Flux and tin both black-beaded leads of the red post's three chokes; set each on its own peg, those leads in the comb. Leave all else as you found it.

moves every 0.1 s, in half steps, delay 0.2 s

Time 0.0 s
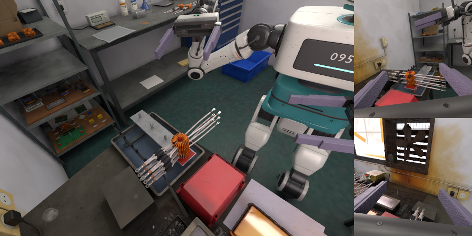C546 R498553357463518409409509539128e516612441 L567583325405507532532499595128e673640312

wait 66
R499518493505500498460 L513500484
R497538485514500496460 L527500467
R495560475521502495460 L537500452
R494580469526502493500 L541500447
R494594465530502491500 L543500444
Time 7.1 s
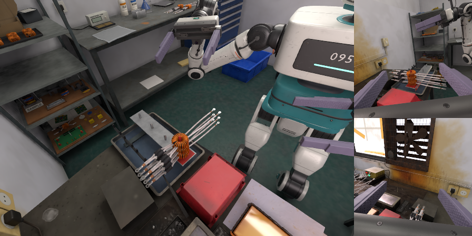C546 R497561354463527411409507541128e516611443 L572583319405507532532499595128e679639310

R493602462532502490478 L543500444
R495596463532502490500 L539500448e526494498
R494586468530502491500 L534500452
R495570475524502492500 L527500462
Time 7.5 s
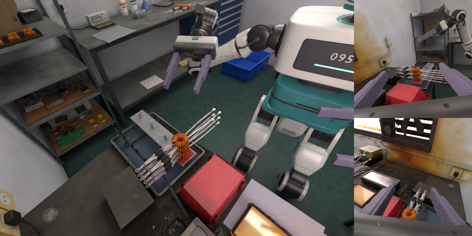C546 R496580347464547419410504543085e514606447 L581583308405507532532499595128e687637308

R497556480519502494500 L519502476
R499540486514502496500 L510500489
R498526490508500497500
R500512496
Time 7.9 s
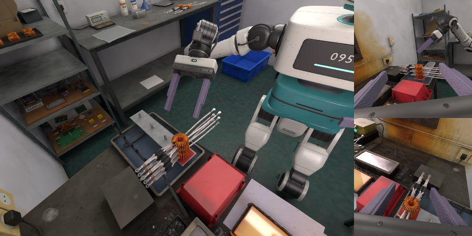C546 R495595341465563430411500545085e510598447 L586583301405507532532499595128e690636308

hold
R500500500500500500500
hold
hold
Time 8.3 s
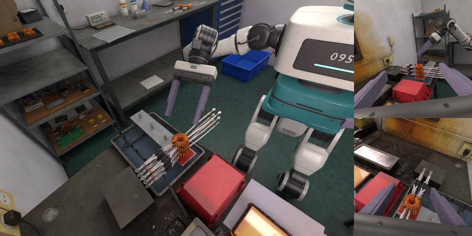C546 R495597340466564431411500545085e510598447 L586583301405507532532499595128e690636308

hold
hold
R500504500 L500504500
R500516500e498514499 L500518500e499518502
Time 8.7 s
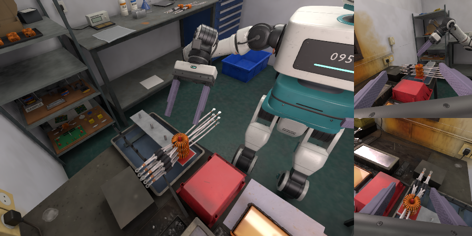C546 R495597340465564431411500545085e510598447 L586583301405507532532499595128e690636308

R500532500e496532498 L500534500e498536499
R500542500e498542499 L498540499e499544497
R500540500e498540499 L500538500e499540497
R500528500e498530499 L500530500e501530498
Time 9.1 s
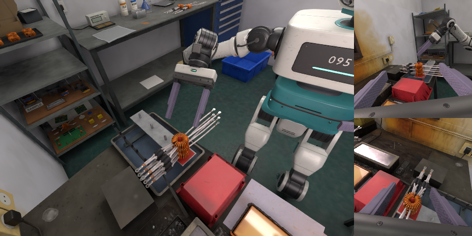C546 R495602340466564431411500545085e510604447 L586588301405507532532499595128e690642308

R500512500e498512499 Le500514500
Re500502500
hold
hold
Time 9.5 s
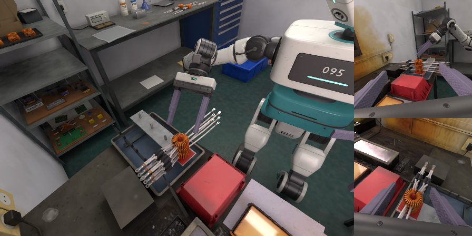C546 R495607340465564431411500545085e510608447 L586593301405507532532499595128e689646307

hold
R496518498
R490534493
R488548489501502498500
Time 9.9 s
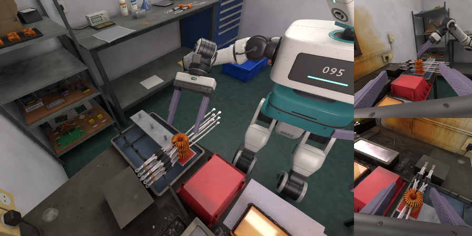C546 R495608340465564431411500545085e510609447 L586593301405507532532499595128e689646307

R488554489
R490550493
R494544494
R495534497
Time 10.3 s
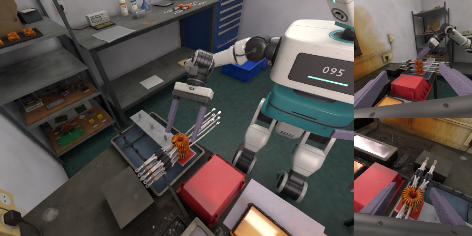C546 R493618338466565432411501546085e514614448 L586593301405507532532499595128e689646307

R496524498
R498512499
hold
hold
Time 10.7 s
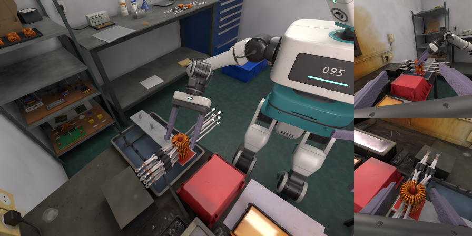C546 R492625337465564432411500546085e516617449 L586593301405507532532499595128e689646307

R502500501502500501460
R500500500502500501460
R500500500500500500460
hold
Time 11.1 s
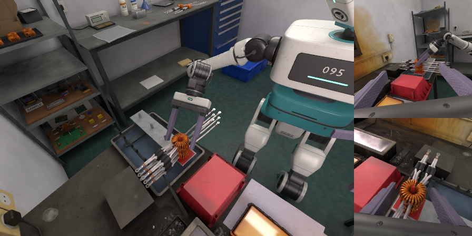C546 R492625337465565432411500546085e516617449 L586593301405507532532499595128e689646308

R500498500500500500460
R500500500500500500460
R500500500500500500490
R500500500500500500490
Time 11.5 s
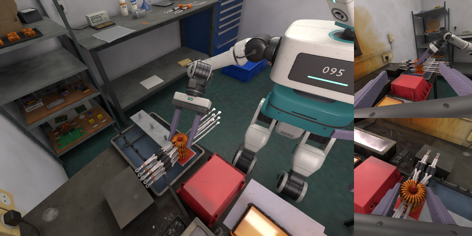C546 R492625337465565432411500546060e516617449 L586593301405507532532499595128e689646308

R500500500500500500490
hold
hold
hold
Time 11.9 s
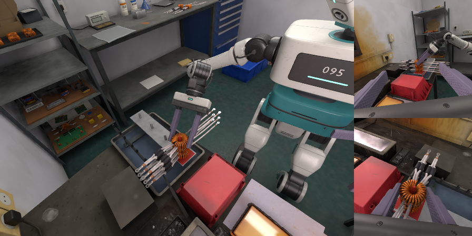C546 R492625337465565432411500546060e516617449 L586593301405507532532499595128e689646308

hold
R500478500
R500456500
R501434498
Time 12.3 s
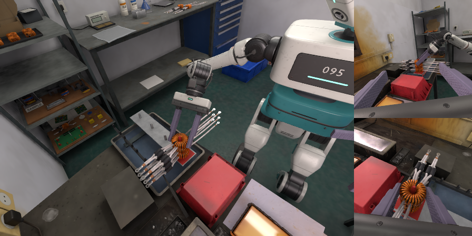C546 R492624337465565432411500546060e515616449 L586593301405507532532499595128e689646308

R504426497
R512434490
R521452482501498498500
R540474467502498496500
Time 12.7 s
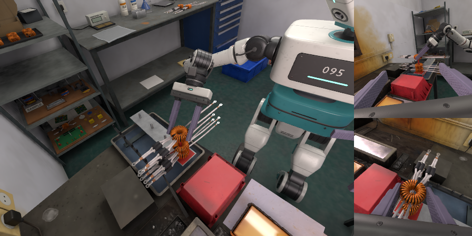C546 R492611337465565433411500546060e508608443 L586593301405507532532499595128e689646308

R556488453503498495500
R568496443503498495500
R574498442503496495500
R576500441503496495500e495498393
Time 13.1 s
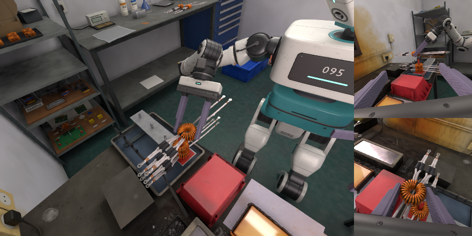C546 R502606329468568434411501545060e503608425 L586593301405507532532499595128e689646307

R575500440506496494500e491474409
R566500447506496494500e490456429
R556500457503498495500e494456447
R543502466500498496500e496464464
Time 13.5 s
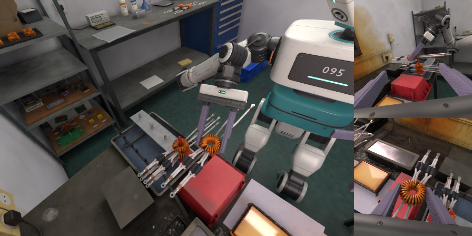C546 R521607315472573437410503543060e502603405 L586593301405507532532499595128e690646308

R531500476500498496500e497470476
R515500488e499482488
hold
hold
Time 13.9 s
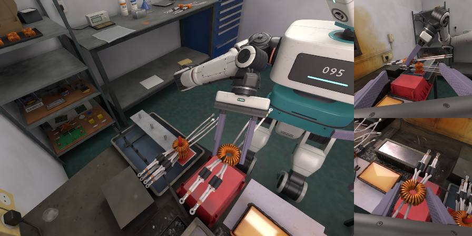C546 R528607310475574438410505543060e501597398 L586593301405507532532499595128e689646307

hold
hold
hold
R512502499505498498500
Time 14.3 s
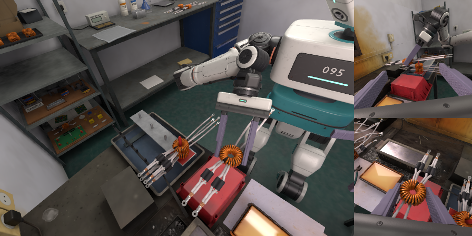C546 R528607310475574438410505542060e501597399 L586593301405507532532499595128e690646308

R525506495510494494500
R539510491515490490500e505484469
R549514489519488485500e504474466
R554514488520486483500e504466466
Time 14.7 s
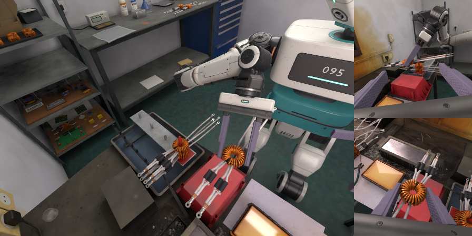C546 R532608309479578441408506540060e502595394 L586593301405507532532499595128e690646308

R556514489521484482500e508468463
R556514489523484483500e509478462
R556514489522484484500e512480461
R555512490520486483500e516482461
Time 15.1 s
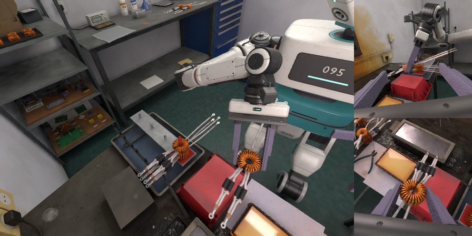C546 R543612307496589454406512531060e504589386 L586593301405507532532499595128e689646307

R552510491520486483500e519488460
R545512492516488486500e520496463
R535512494513490489500e514502473
R524518497508494493500
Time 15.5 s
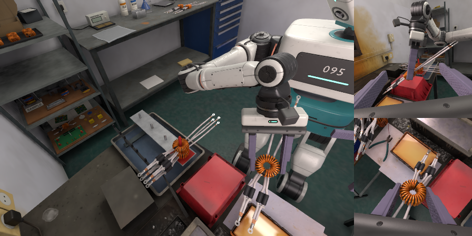C546 R555615305511595470404519523060e508587377 L586593301405507532532499595128e690646308

R514524499505498496500
R505524498
R501520498501498498500
R500510500
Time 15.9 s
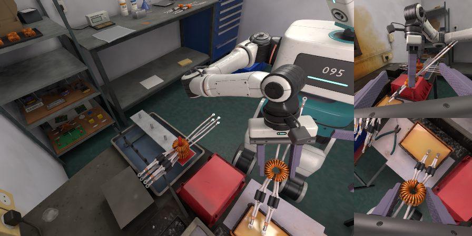C546 R560620304517596477405522521060e510589375 L586593301405507532532499595128e689646307

hold
hold
hold
hold
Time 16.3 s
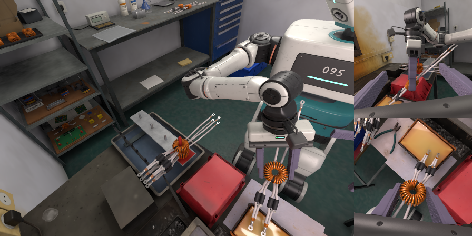C546 R560622304517596477404522520060e510590375 L586593301405507532532499595128e689646307

R494480494
R486458488e499458493
R474438482502500501500e499440493 Le501500503
R459430479e505444491 Le502498505
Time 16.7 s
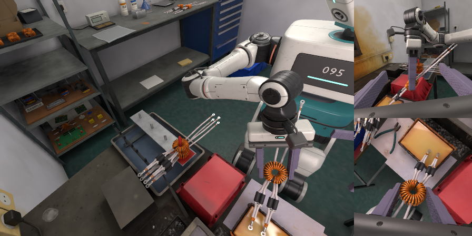C546 R559618303518596478405522520060e510586375 L586593301405507532532499595128e689646307

R441442475e500450500
R423466475e493458512 Le502500501
R409482475e494472511
R402494476 Le500502496
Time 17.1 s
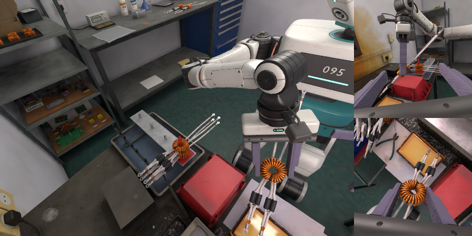C546 R546606297517596478404522520060e510574375 L586593301405507532532499595128e690646308

R407504476
R415514478
R434526479
R454542480
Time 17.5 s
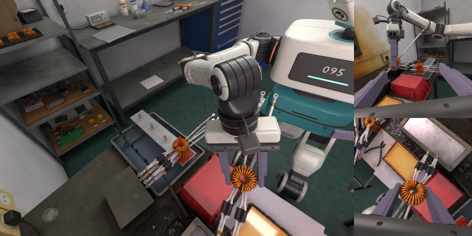C546 R528606292518596478405522520060e510573374 L586593301405507532532499595128e690646308

R471550482
R482548486
R491540491
R494530494
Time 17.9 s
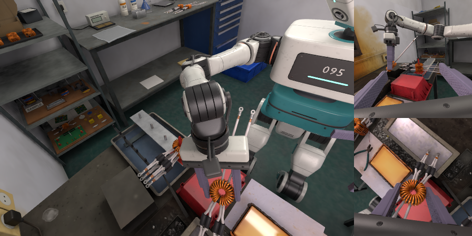C546 R518617288517596478404522520060e510577373 L586593301405507532532499595128e690646308

R496514495
hold
hold
hold
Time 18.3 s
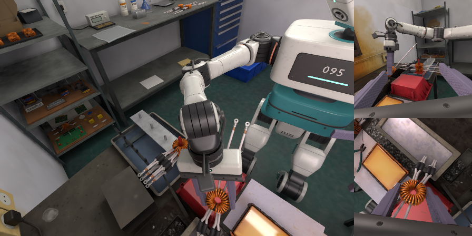C546 R517621287517596478404521520060e510579373 L586593301405507532532499595128e690646308

hold
hold
hold
hold
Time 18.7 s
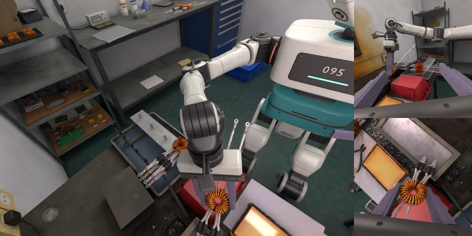C546 R517621287517596478404521520060e510579373 L586593301405507532532499595128e690646308

hold
hold
hold
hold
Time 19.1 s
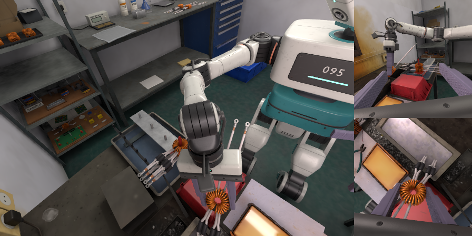C546 R517621287517596478404521520060e510579373 L586593301405507532532499595128e690646308

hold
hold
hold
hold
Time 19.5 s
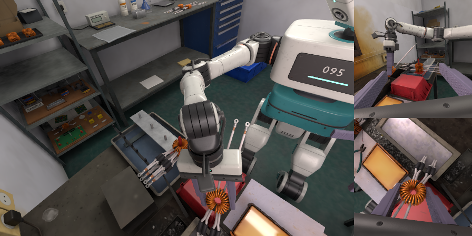C546 R517621287517596478404521520060e510579373 L586593301405507532532499595128e690646308

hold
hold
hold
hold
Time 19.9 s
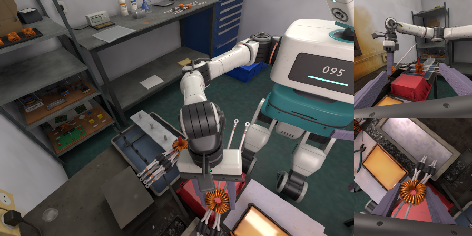C546 R517621287517596478404521520060e510579373 L586593301405507532532499595128e690646308

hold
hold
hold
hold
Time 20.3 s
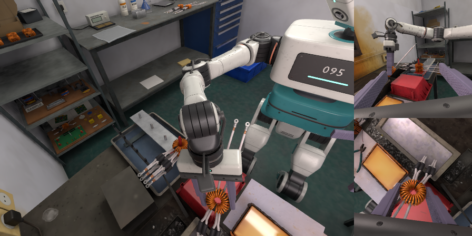C546 R517621287517596478404521520060e510579373 L586593301405507532532499595128e690646308

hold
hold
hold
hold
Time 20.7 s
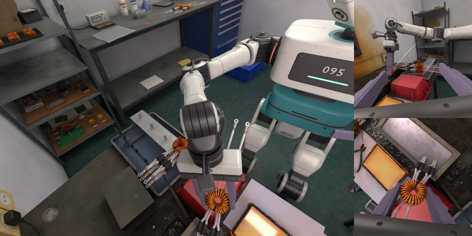C546 R517621287517596478404521520060e510579373 L586593301405507532532499595128e690646308

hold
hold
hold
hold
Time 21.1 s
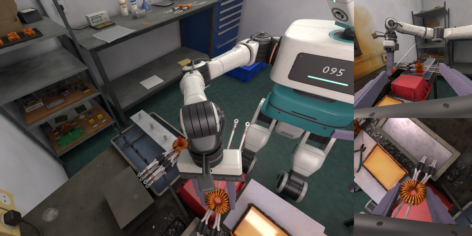C546 R517621287517596478404521520060e510579373 L586593301405507532532499595128e690646308

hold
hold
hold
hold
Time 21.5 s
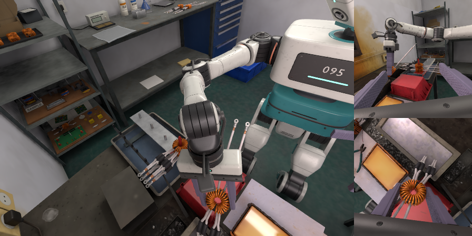C546 R517621287517596478404521520060e510579373 L586593301405507532532499595128e690646308

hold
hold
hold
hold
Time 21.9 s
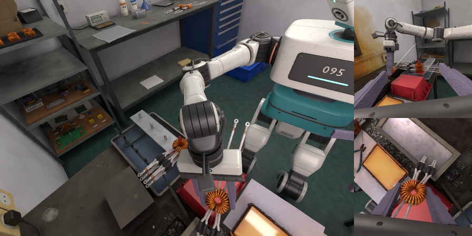C546 R517621287517596478404521520060e510579373 L586593301405507532532499595128e690646308

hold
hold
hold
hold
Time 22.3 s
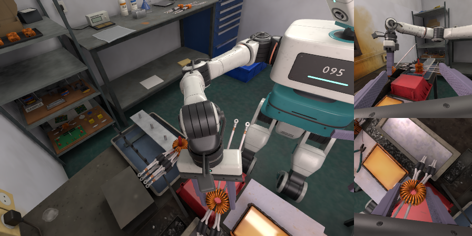C546 R517621287517596478404521520060e510579373 L586593301405507532532499595128e690646308

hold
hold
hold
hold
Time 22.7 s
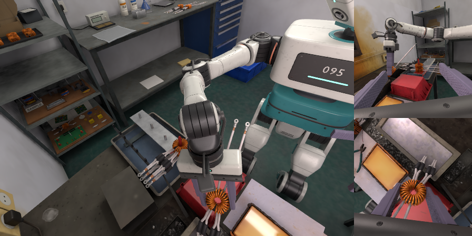C546 R517621287517596478404521520060e510579373 L586593301405507532532499595128e690646308

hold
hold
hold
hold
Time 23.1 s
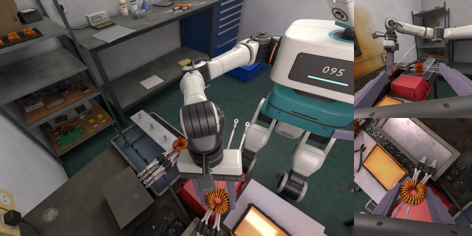C546 R517621287517596478404521520060e510579373 L586593301405507532532499595128e690646308

R502494501
R504476505497500501500
R505452507495500502500
R507430513494500503500
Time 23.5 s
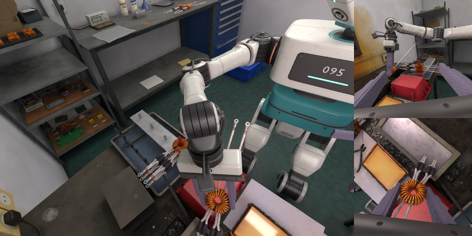C546 R518620287517596478404521520060e510578374 L586593301405507532532499595128e690646308

R507424517493502505500
R500438525490504506500
R496460534486508509500
R485486546483514511500
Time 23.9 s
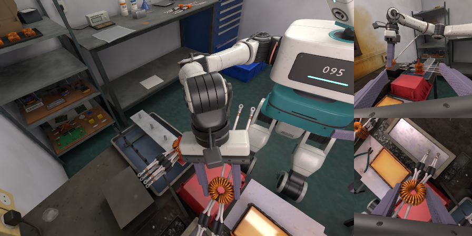C546 R519606290513595472404519520060e507573378 L586593301405507532532499595128e690646308

R478504559481516515500
R475510568480518517500
R475510573477520517500
R474512575477520517500
